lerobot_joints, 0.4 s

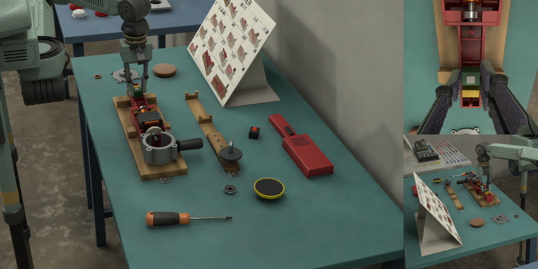R joints -91 109 64 139 58 92 37, 495 67 91, 0 0 -100, -100 0 0, 26. Torso joints 618. Base. Camera 178 -1494 974, 26 79 -55, 95 -30 3
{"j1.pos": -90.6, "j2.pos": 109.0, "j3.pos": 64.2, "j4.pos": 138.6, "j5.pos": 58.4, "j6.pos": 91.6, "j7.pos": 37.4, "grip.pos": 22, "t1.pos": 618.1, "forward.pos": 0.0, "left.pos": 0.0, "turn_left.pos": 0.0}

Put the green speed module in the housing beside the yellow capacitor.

{"j1.pos": -90.6, "j2.pos": 108.8, "j3.pos": 64.8, "j4.pos": 139.0, "j5.pos": 59.0, "j6.pos": 91.2, "j7.pos": 37.2, "grip.pos": 12, "t1.pos": 618.0, "forward.pos": 0.0, "left.pos": 0.0, "turn_left.pos": 0.0}
